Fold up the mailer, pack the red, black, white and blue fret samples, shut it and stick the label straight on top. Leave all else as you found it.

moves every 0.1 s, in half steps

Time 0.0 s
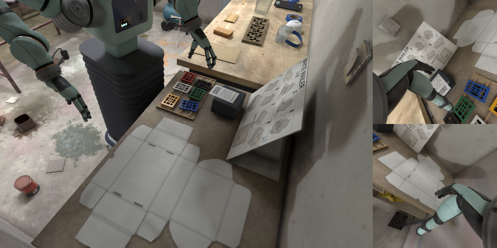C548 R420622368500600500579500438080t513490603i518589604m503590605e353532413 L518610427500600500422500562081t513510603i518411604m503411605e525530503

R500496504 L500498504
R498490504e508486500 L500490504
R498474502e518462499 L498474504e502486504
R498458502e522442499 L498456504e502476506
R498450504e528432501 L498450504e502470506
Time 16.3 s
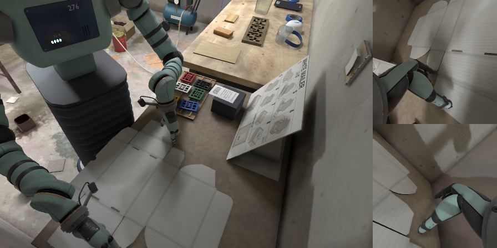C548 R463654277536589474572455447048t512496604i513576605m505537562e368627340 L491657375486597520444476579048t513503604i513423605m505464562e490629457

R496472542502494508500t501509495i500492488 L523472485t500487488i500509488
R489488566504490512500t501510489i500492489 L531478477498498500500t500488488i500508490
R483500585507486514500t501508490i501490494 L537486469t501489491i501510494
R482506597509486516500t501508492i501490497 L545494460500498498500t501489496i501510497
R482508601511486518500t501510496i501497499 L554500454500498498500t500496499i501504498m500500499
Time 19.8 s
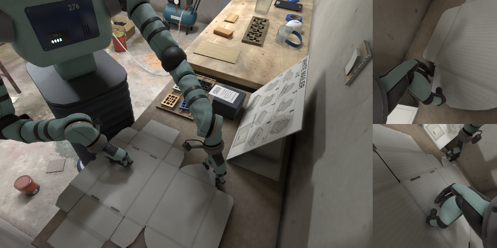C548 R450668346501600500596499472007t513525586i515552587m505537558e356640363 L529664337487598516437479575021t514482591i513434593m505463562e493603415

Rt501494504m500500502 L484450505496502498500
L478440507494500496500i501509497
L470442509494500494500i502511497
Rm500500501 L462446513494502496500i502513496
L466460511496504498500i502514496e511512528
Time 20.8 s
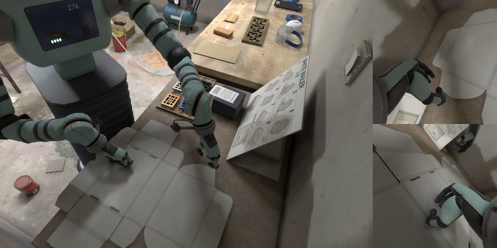C548 R450668346501600500596499472009t512524587i515554588m505537561e356640363 L522647341493599510436488576017t514482591i514441591m505463562e498609426

L522506487502502504500t499508500i499491500
L531514485502500504500
L531524485502500504500
L526540487504500504500
L520554491506500504500
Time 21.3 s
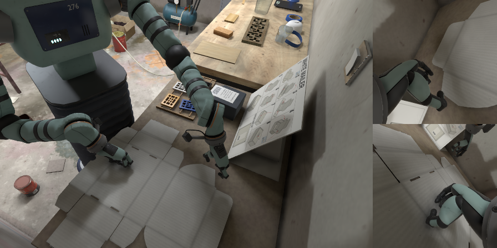C548 R450668346501600499596499472009t512524587i515554588m505537561e356640363 L530655337488598513437482576029t513490591i513432591m505463562e496603419

L516556493506500504500
L514550495504500504500
L510534498
hold
hold
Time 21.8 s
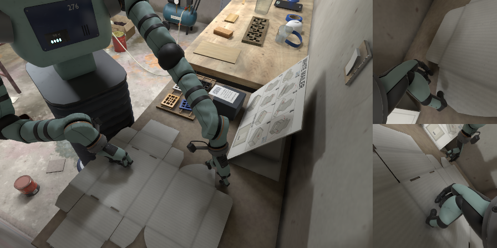C548 R450668346501600500596499472009t512524587i515554588m505537561e356640363 L532664336486598516438479576030t513490591i513432591m505463562e491597409

hold
hold
hold
L500500498
L502500498
L502500500
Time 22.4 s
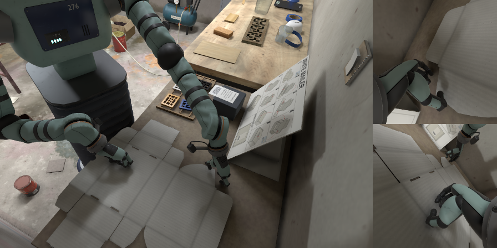C548 R450668346501600500596499472009t512524587i515554588m505537561e356640363 L533665336486598516438479576030t513490591i513432591m505463562e490596409

hold
hold
R496520498 L498500502502500498500t500498500i500503500
R498522498 L498502502t501495500i501505500
L498502502t501494500i500505500
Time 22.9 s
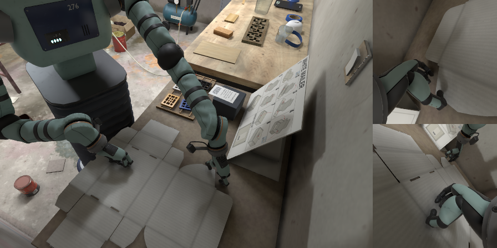C548 R450668346501600499596499472009t512524587i515554588m505537561e357640363 L532665337487598516438479575025t513487591i514435591m505463562e491597409

L498504500i501505500
L500506500
L498506498i500502500
L494504498t500499500
L490502500t500502499
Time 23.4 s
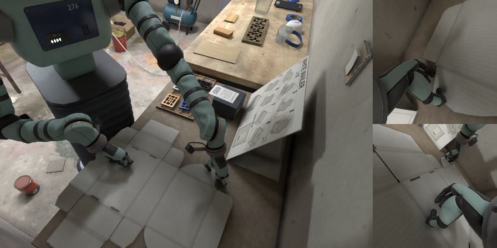C548 R450668346501600499596499472009t512524587i515554588m505537561e357640363 L531666337487598516438479575019t514483591i514439591m505463562e490598409

L488502500t500497499i501505499m500500499
L488502502t500492498i501509498m500500497
Lt501489497i502512496
Lt500501501i500500501m500500501
R496522500 Li500498501
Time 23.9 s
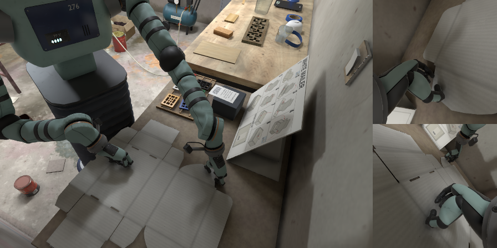C548 R450668346501600499596499472009t512523586i515553587m505537561e357640363 L530666337487598516437479575013t514477589i514441591m505463561e491601412

hold
L494500498
L494502498
L492502496
L492500496
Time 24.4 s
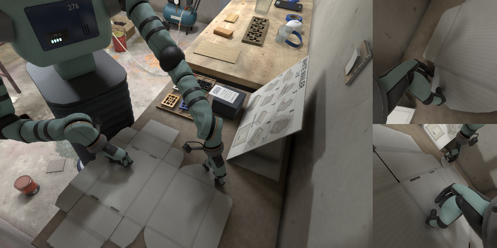C548 R450668346501600499596499472009t512523586i515554587m505537561e357640363 L529666337487598516437479575019t514482591i514437592m505463562e492602413

L492496496
L492494498
L494490496i500503500
L494488496i501505500
L494484496i501505499
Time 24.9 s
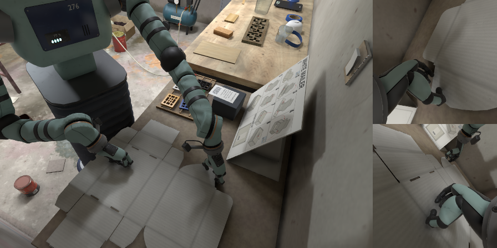C548 R450668346501600499596499472009t512523586i515554587m505537561e356640363 L529664337487598516437479575020t514482591i513436593m505463562e492602414

L494482496i501506498
L494482496i501507498
L494488496i501507498
Li501507498
Li501507497
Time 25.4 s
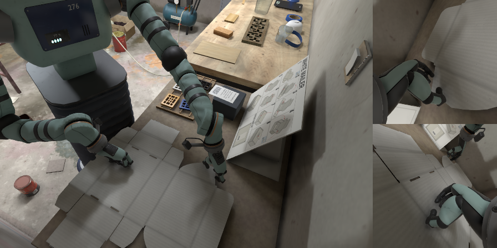C548 R450668346501600499596499472009t512523586i515553587m505537561e356640363 L529662337487598516437479575019t514482591i513437593m505463562e493602415

Li501508497
L492496498
L490490498i501508497
L488482498498500498500
L486474501
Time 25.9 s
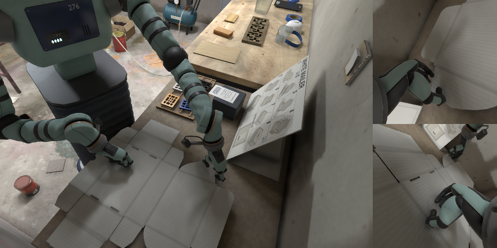C548 R450668346501600499596499472009t512523586i515553587m505537561e356640363 L529659337488598515436481575019t514482591i513438592m505463562e494604417

L484468503498502498500
L480468505496502498500i502509497
L478466505496502498500
L474468507498502498500i502510497
L472470507496502496500
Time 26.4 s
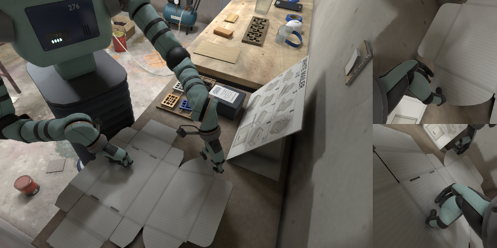C548 R450668346501600499596499472009t512523586i515553587m505537561e356640363 L525649339491599512436485575019t514482591i514438591m505463562e497607423

L472474507i502510497e507510522
L472480507498504498500i502510498
L478486505
L482490503500502500500
Li501506499
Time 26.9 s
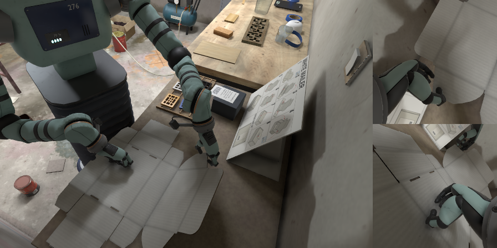C548 R450668346501600499596499472009t512523586i515553587m505537561e356640363 L521644341493599509436489576016t514482591i514442590m505463562e498609427

hold
Li501504500
hold
L496504498t500502500i500501501
L508506494t499507500i499495501
L524510487502500502500t499508500i499492501
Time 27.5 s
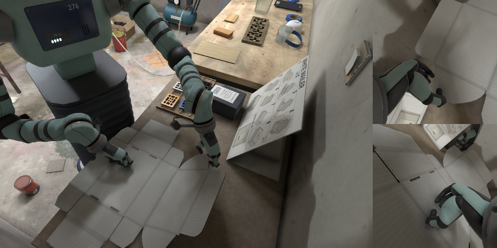C548 R450668346501600499596499472009t512523586i515554587m505537561e356640363 L523645340492599510436488576022t513485591i514439592m505463562e498609426

L531516485504500504500i499492500
L531524485506502504500i500494500
L528540489506500504500
L524552491506500504500
L520548493504500504500
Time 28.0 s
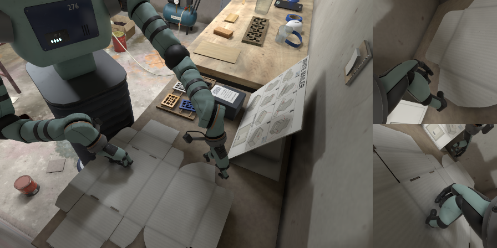C548 R450668346501600499596499472009t512523586i515554587m505537561e357640363 L530654337488598515437481575030t513490591i513431592m505463562e496602418

L516538493504500504500i499500500
L508522496
hold
L502500500
hold
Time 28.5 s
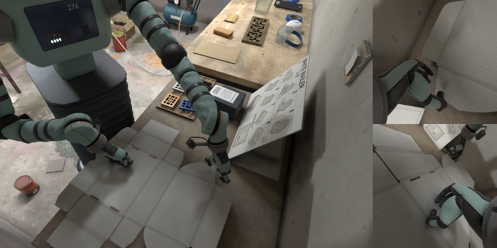C548 R450668346501600499596499472009t512523586i515554587m505537561e357640363 L532660337487598517437479575030t513490591i513431592m505463562e493599413

L500500500
L492510500
L486518503
L482514507500502500500
L480508509
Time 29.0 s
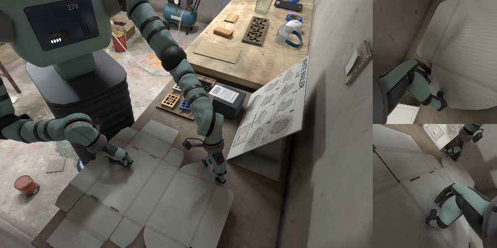C548 R450668346501600500596499472009t512523586i515554587m505537561e357640363 L528663338487598517438479576030t513490591i513431592m505463562e493602415

L480504511
L482502509
L488494506
L492482504
L490466504
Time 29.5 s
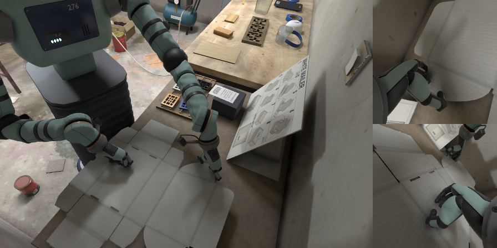C548 R450668346501600500596499472009t512523586i515554587m505537561e357640363 L525660340487598517438479575031t513490591i512430592m505463562e494607420

L486450505498500502500i500502499
L480436509500502506500
L472428513502504508500i500503499
L467428517500508510500e517496517
L467432519500512512500m500500501
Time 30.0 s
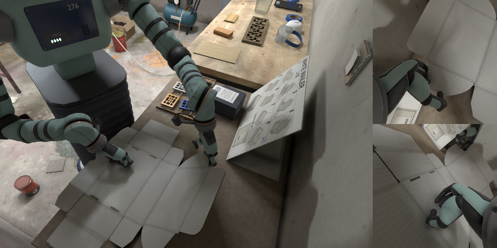C548 R450668346501600500596499472009t512523586i515554587m505537561e357640363 L519644343483597516441477577031t513490591i513430591m505463562e498608425

L478458513500508510500i500503499
hold
L498496498
Li500503500
L498494500500502500500t500502501i500500502
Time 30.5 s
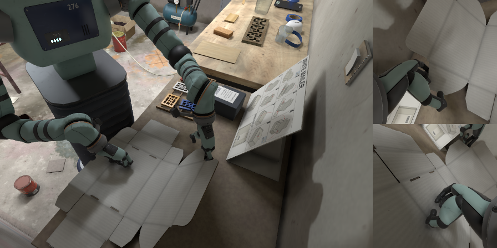C548 R450668346501600500596499472009t512523586i515554587m505537561e356640363 L516639345479596517445474579030t513490591i513432591m505463563e499607427

L486480509500508506500t500507506i500497507
L475466519501514514500t500506506i501495508
L471460523499520520500i501494507
L473460521499524522500t500502502i501496504
L475466519499526522500
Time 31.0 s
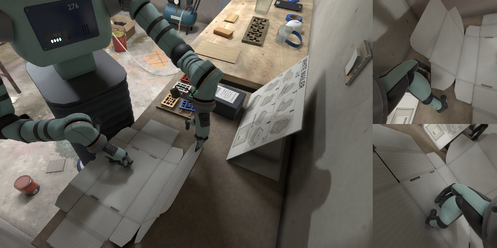C548 R450668346501600499596499472009t512523586i515554587m505537561e356640363 L509630350468593520463468587042t513497597i512421601m505463563e501607429

L477472517497524518500i501501500
L486484509498514512500i501503499
Li502503499
Li502503499
Li501503499
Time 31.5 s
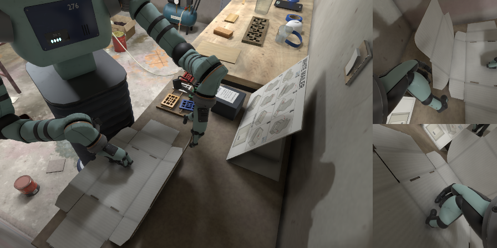C548 R450668346501600500596499472009t512523586i515554587m505537561e356640363 L506628352464590523473467590041t513497598i513423600m505463563e502606430

L500500500498502500500i501503499
L502506500496512506500i501503499
L504512498495524514500
L506516498493528516500i500502499
L506520498491530516500
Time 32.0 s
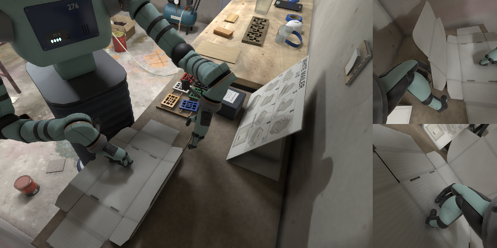C548 R450668346501600499596499472009t512523586i515554587m505537561e356640363 L507630352459588525493470595040t513497598i513425598m505463563e501606429

L504522498491532516500
L502528498491532514500
L500536494488532512500
L498546492486530511500i500500501
L492556490486526505500
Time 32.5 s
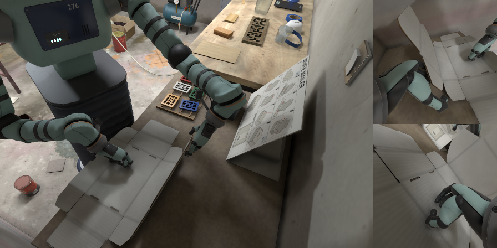C548 R450668346501600499596499472009t512523586i515554587m505537561e356640363 L508640351456585527524482595040t513497598i512425598m505463563e498605423

L488560490486524499500i500499501
L488562490486520493500i501499501
L486564491486514489500
L486560491487512486500
L488552490491510486500i501500500
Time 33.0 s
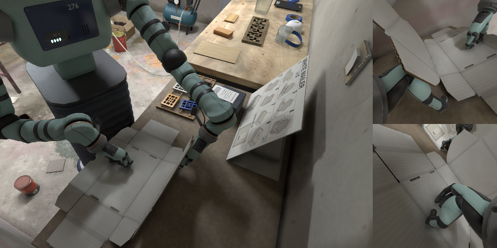C548 R450668346501600499596499472009t512523586i515554587m505537561e356640363 L505657348466591523537491592041t513497598i513424599m505463563e493607420

L484532495494506490500
L480510501496502494500
L472486507
L464468513
L459464518500502498500i501499500
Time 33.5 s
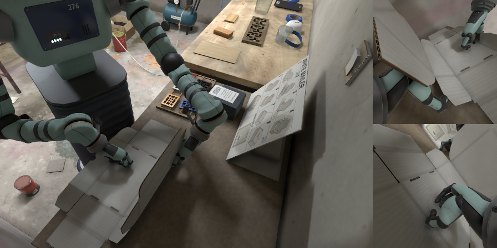C548 R450668346501600500596499472009t512523586i515553587m505537561e356640363 L499655349470593520538492592040t513497598i512425598m505463563e491614425

L455468520500502496500
L449474520500498494500i502500500
L443484520498494488500e479542537
L443494520495498478500i503500500e471544537
L443504518493500472500
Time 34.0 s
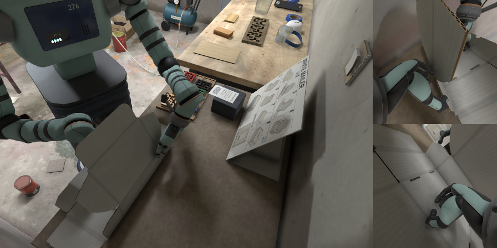C548 R450668346501600499596499472009t512523586i515554587m505537561e357640363 L486650355483597516534491594041t513498598i513425598m505463563e487624435

L445514516495498472500
L449520516497498476500i502498500
L460520514499498484500
L472518511500498490500i502497501
L484514507
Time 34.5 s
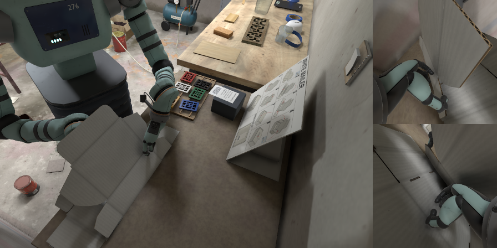C548 R450668346501600499596499472009t512523586i515554587m505537561e357640363 L477654359499599512529488595040t513497598i512425597m505463563e481631442

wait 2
L494506500i504498502
hold
L494506500504502500500
hold
Li505497501
hold
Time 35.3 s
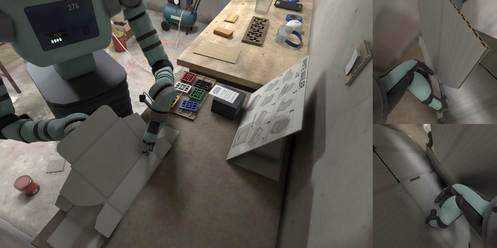C548 R450668346501600499596499472009t512523586i515554587m505537561e356640363 L476654359499599512528489595040t513497598i511425598m505463563e480632443

Li506497501
hold
hold
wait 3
Li506497502
hold
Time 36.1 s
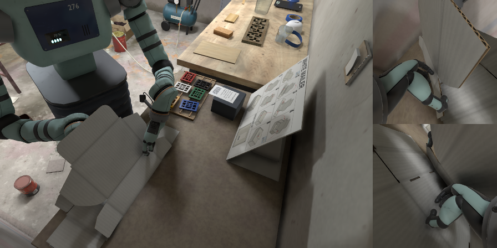C548 R450668346501600499596499472009t512523586i515554587m505537561e356640363 L477654359499599512528489595041t513497598i513425598m505463563e480632443

hold
hold
hold
Li505497501
hold
hold
hold
hold
Li505496500
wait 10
Li505497502
hold
hold
hold
hold
hold
Li505496501
hold
hold
hold
Li505496500
hold
hold
hold
hold
hold
hold
hold
Li504497502
hold
hold
hold
hold
Li505496501
hold
hold
hold
Li505496500
hold
hold
hold
hold
hold
hold
hold
hold
Li504496502
hold
hold
hold
hold
hold
hold
Li505496500
hold
hold
hold
hold
hold
hold
hold
hold
Li505496501
hold
L494504498
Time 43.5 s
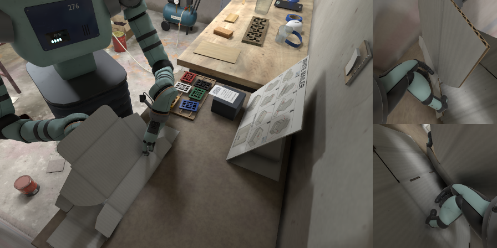C548 R450668346501600499596499472009t512523586i515554587m505537561e356640363 L477655359499599512528488595041t513497598i513424598m505463563e480632443

L504496494502504506500
L518486489502506512500i504496502
L529482485505508516500
L537482483505508520500i502500501
L539486484503504522500i500502500
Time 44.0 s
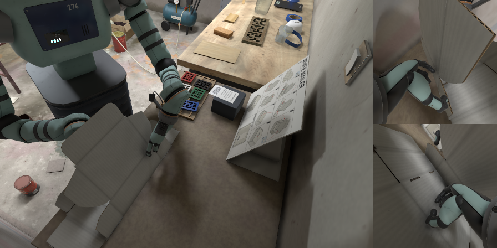C548 R450668346501600499596498472009t512524586i515554587m505537561e357640363 L482651356488598515534490593043t513497598i517420600m505463563e485627438

L536492487503502520500i499503499
L530498489505500516500i497503499
L526500491507496514500i496502499
L524502493506496510500
L520502493504496506500
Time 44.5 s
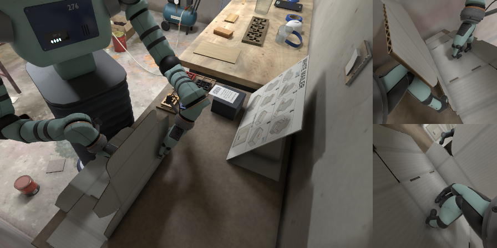C548 R450668346501600499596499472009t512524586i515554587m505537561e357640363 L489650353473594519535491593041t513497598i513424599m505463563e489622433

L512500496502498504500
hold
hold
L500500500
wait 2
L502500498
L502502498
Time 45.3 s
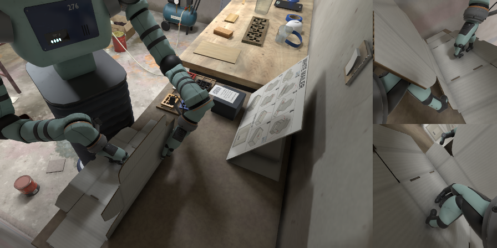C548 R450668346501600499596499472009t512524586i515554587m505537561e357640363 L491651353471594520534491594041t513497598i513424599m505463563e490621432

hold
hold
L484498505496502492500
L468496509491504484500e479528523
L456500514493502478500
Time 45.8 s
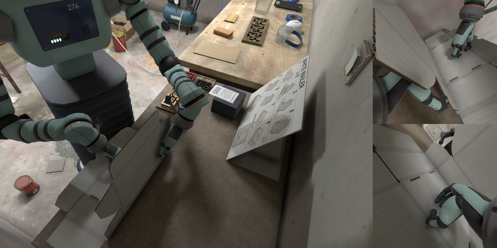C548 R450668346501600499596499472009t512523586i515554587m505537561e356640363 L488650354478596517535491593041t513498598i513424599m505463563e488624435

L450506514495498472500
L452514514495496476500
L460518514497496482500
L470520511499496486500i501500500
L478516509500498492500
